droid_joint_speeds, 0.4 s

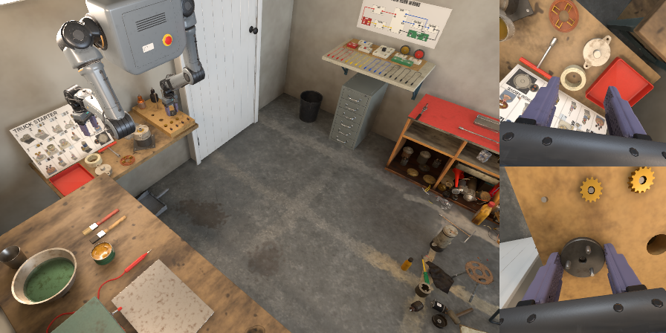R joints -7 3 5 70 -8 -63 3, 333 -285 50, 0 1 -100, 1 100 1, 55. L joints -32 2 -2 127 17 -95 13, 249 265 277, 1 0 -100, -45 89 0, 60. Torso joints 728. Base. Camera -1149 679 1266, 45 -54 -72, -76 -65 1

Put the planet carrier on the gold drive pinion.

[-0.04, -0.01, 0.01, 0.12, -0.01, -0.08, 0.01, 0.52, 0.00, 0.00, 0.00, 0.00, 0.00, 0.00, 0.00, 0.36, 0.000, 0.000, 0.000, 0.000]
